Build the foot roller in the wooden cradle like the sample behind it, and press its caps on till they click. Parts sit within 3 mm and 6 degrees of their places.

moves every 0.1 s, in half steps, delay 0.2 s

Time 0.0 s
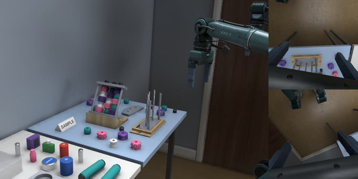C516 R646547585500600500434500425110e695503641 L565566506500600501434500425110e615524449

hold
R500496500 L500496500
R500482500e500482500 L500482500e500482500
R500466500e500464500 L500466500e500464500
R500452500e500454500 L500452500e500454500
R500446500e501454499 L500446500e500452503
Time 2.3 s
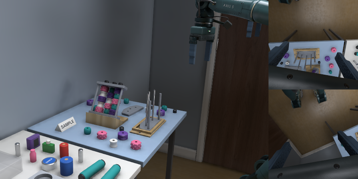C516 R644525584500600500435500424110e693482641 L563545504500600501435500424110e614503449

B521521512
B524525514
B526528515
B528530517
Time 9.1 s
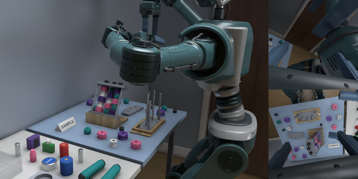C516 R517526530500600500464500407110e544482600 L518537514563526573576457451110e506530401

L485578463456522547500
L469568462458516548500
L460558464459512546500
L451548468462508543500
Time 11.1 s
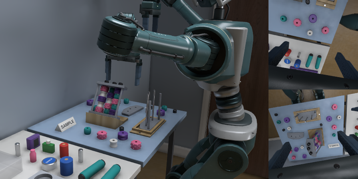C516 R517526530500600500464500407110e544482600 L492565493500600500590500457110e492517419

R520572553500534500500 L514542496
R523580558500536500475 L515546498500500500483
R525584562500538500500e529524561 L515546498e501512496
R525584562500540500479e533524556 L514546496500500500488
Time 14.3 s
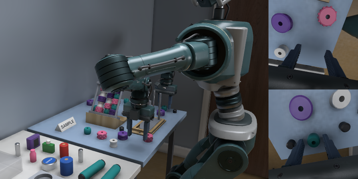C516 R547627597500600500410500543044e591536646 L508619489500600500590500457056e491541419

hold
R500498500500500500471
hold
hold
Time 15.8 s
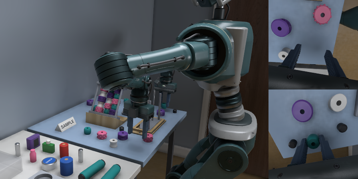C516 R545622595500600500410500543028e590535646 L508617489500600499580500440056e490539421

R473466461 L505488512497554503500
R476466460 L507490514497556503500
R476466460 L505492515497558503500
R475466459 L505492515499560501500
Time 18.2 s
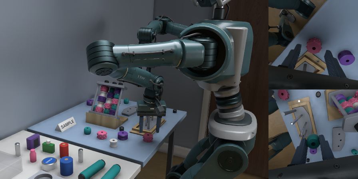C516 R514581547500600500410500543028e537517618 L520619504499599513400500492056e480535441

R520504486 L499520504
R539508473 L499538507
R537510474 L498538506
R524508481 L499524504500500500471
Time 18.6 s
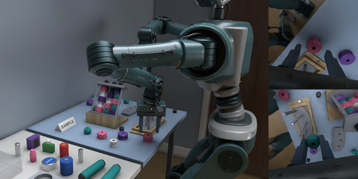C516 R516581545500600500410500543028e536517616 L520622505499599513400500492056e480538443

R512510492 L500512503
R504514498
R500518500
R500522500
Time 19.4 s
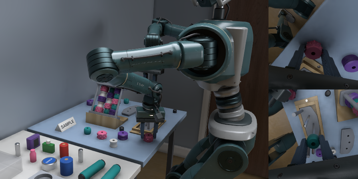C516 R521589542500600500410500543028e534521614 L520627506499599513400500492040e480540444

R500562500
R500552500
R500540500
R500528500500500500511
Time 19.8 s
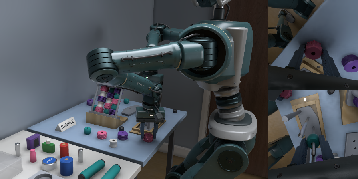C516 R521602542500600500410500543028e532529613 L520627506499599513400500492040e480540444

R500514500
hold
R500500500
hold
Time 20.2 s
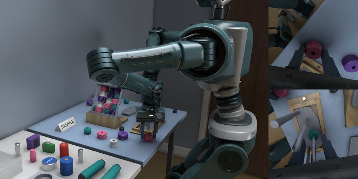C516 R521608542500600500410500543039e532532613 L520627506499599513400500492040e480540444

hold
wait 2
R500468500 L500486497500496500500
R500432500 L498472496500488500500
R502406504 L493460499500474500500
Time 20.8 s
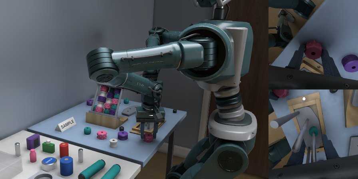C516 R521608542500600500410500543039e532532613 L520627506499599513400500492040e480540444

R504400511500500500503e518438513 L490456502500462500500
R497410537 L486456507500452500500
R487432566500500500503 L486458509500448500500
R474468587 L484458512500446500500
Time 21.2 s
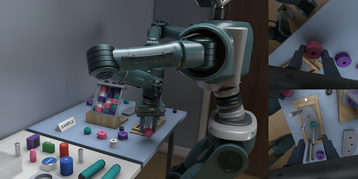C516 R521587543499600500410500543042e537518618 L518618506496599513405500470040e480536441

R462502594501500499504 L485458514499444501500
R452524594501500499500 L484460515499440501500
R446534591500500500504 L485460516500438500500e493484523
R444540587 L484460518501438501500
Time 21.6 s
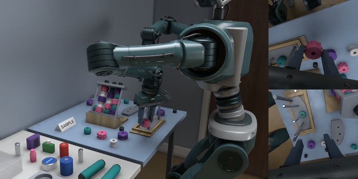C516 R515582562500600500410500543049e549520630 L515609508491599510425500434040e480535443

R444544584500500500503 L486462519501436501500
R441546582 L486464519500434500500
R437548578 L486462522500434500500
R437550575 L487464523501436501500
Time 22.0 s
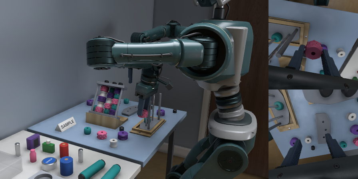C516 R505590578500600499410501543056e554524634 L513601512488599506457500410040e479532447

R436550572e488520492 L489466525501436501500e495480533
R435552568e479520487 L490466526501434501500
R432556565e470526479 L490466529500436500500
R430560561 L492468530500438500500
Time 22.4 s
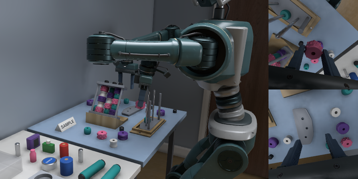C516 R492600595501600499410501543056e554529634 L510593517486599499504500400040e478529454

R432562552 L492470533501438501500
R445560535 L496472534501440501500
R461550517 L499474537503442500500
R480530504 L502478540503446500500
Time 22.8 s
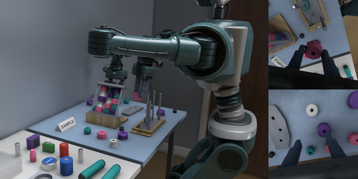C516 R477615610501600500410501543056e545538627 L508585524489599492554500416040e477525465

L502482540501450501500
L505488534501452501500
R499498499 L507494528501458501500
L505498515501474501500
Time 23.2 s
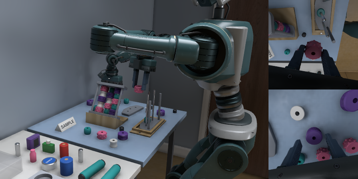C516 R473620612500600500410500543056e543541625 L509581531492599489580500439040e478524471

hold
hold
R500518500 L526502491
R499536501 L549506484e502494510
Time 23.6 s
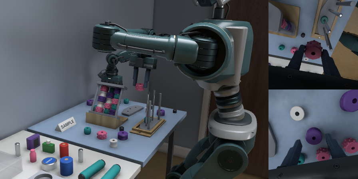C516 R473620611500600500410500543056e543541625 L510580535494599488590501457040e479524475

R501536501 L547506486499500499500
R500522500500500500471 L531506490
L515508495
R500504500 L506514500
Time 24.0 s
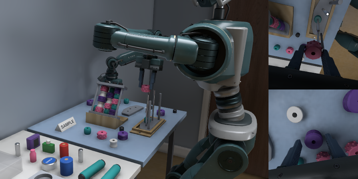C516 R473625612500600500410500543056e542544623 L517581533494599488590501457040e479523477

L500518500
L500524500
L500532500
L500544500
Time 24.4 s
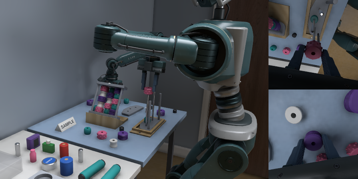C516 R473626612500600500410500543041e542544623 L519584532494599487590500457040e479524478

L500558500
L500566500
L500562500
L500552500
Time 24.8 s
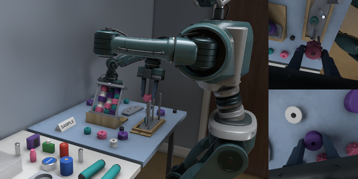C516 R473626612500600500410500543041e542544623 L519593532494599487590500457040e479530479

L500540500
L500528500501500499511
L500516500
hold
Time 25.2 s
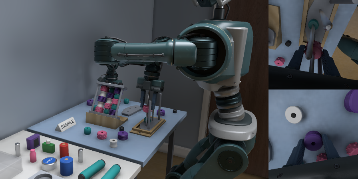C516 R473626612500600500410500543041e542544623 L519605532494599487590500457040e479536479

hold
hold
hold
hold
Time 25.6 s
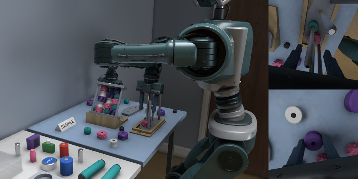C516 R473626612500600500410500543041e542544623 L519607532495599488590500457051e479538479

hold
R511476491 L500468500
R523452480 L500434500
R536434465 L498412493501500501500
R547434450 L490414484
R550434443 L456442477501500499500
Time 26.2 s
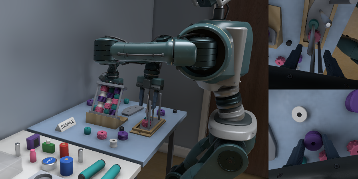C516 R476620609500600500410500543041e546539628 L519598532495599488590500457051e479531478

R553438440 L422480474503500497496
R553440437e516462515 L405512475505500497500
R553442437e510464509 L404530479505500497500
R554444436e509466505 L405540480504500498500
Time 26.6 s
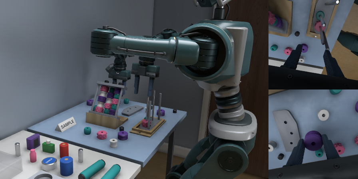C516 R486608598500600500410500543041e550534632 L510588528495599490590500457047e477527468

R554446433 L408546483504500498497
R557450433 L410548482504500498500
R555448431 L410546482506500500500e506516466
R557454430e488474489 L412552481504500498500e504516477
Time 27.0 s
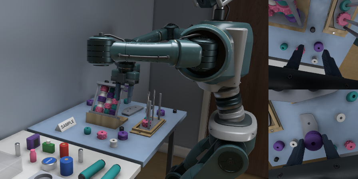C516 R498595582500600500410500543041e552525633 L487597523498600494590499457044e478533452

R557458430 L414556483504500498500
R559462430 L417562483504500498500
R557464430 L418558484506500500500
R550476437 L435554486506500500500
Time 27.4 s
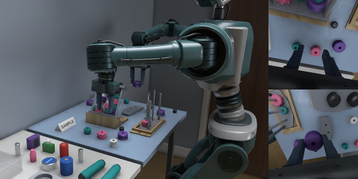C516 R510585567500600500410500543041e549520630 L469609519500600497590499457044e479538448

R537486452 L454542492
R521494473 L476524497503500500500
R507498493500500500500
hold
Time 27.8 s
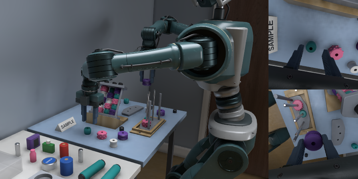C516 R520580555500600500410500543041e544517625 L456619516500600500591500457044e479543448

hold
hold
hold
R520502483 L498522496
R538506469 L498542493
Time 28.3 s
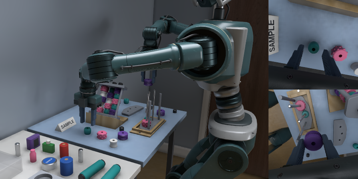C516 R520580555500600500410500543041e544517625 L456620516500600501590500457044e479543448

R536508471 L501542493
R526508483 L500526497500500500471
R515510492 L500512500
R505514497
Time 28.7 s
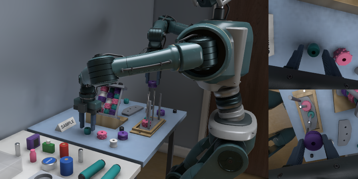C516 R526581549500600500410500543041e541517622 L456627515500600500591500458044e480546449

R499518499
R499522499 L500500500
R500534500e496510499
R500546500
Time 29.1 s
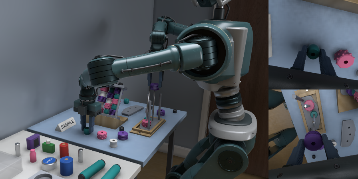C516 R527584549500600500410500543041e541518622 L456628515500600500591500458028e480547449

R500560500
R500568500
R500564500
R500554500
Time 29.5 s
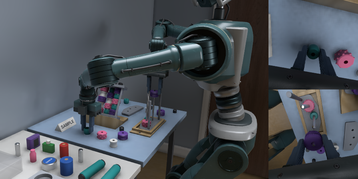C516 R527596549500600500410500543041e539525621 L456628515500600500591500458028e480547449

R500542500
R500530500500500500510
R500516500
hold
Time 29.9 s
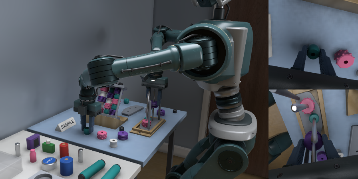C516 R527606549500600500410500543041e538531620 L456628515500600500591500458028e480547449

hold
hold
hold
hold
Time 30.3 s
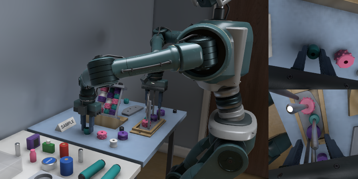C516 R527608549500600500410500543051e538532620 L456628515500600500591500458028e480547449

hold
R500466500 L504480504
R499430501500498500500 L512458505
R501404508503492500500 L526446510
R498398520504486498500e522432514 L542448513
R483414546504480498500 L551452515
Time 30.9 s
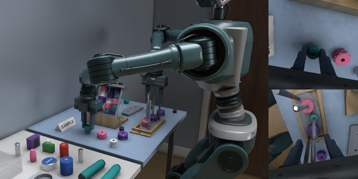C516 R527600549500600500409500542051e538527621 L457623516500600501591500458028e480545448

R468438573504478498503 L556456515
R453472592505476497500 L559460518
R442500596507474498500 L561462519
R438522595507472498500 L559464520
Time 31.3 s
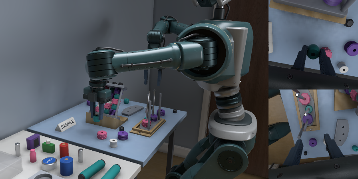C516 R524582558501600503405500530054e547517627 L467613519500600501590500457028e479540447

R436530590508472499500 L558464522
R433536588508472499500e513514512 L558464525e493478523
R430540585508470499503e504510504 L558464528
R427542582509470502500 L557464529
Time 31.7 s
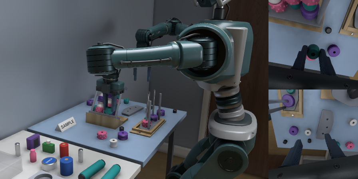C516 R511585578501600508401500511054e555520634 L479604523500600501590500457028e479537449

R426542578509470502500 L556464531500500500500
R425544575509470502500 L554466532
R424546574507470504500 L553466536
R422548573507470504500 L552466538
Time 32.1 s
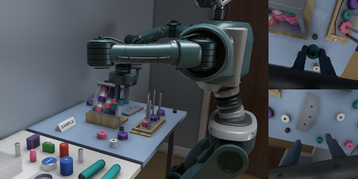C516 R497594597499599513401501490057e555523634 L492596529500600501590500457028e477533456

R421548572507470504500 L551466539500500500500
R419548567507472504500 L549468541
R418550566506474505500 L548468542
R418552563504474504500 L548470545
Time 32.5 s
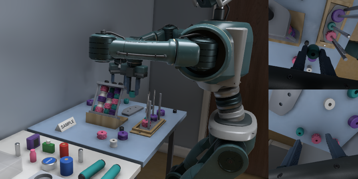C516 R481603613495598518405501468057e550529632 L503589537500600500590500457028e477530467

R420552560504474504500 L548474545500500500500
R435550547506476505500 L539482540
R452544533506480505500 L529490531
R473526516503488505500 L517496517
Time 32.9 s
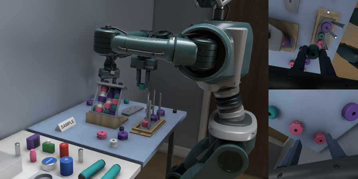C516 R463615629489597520414501449057e539540621 L515582548500600500590500457028e480526483

hold
hold
R499500499500500500500
hold
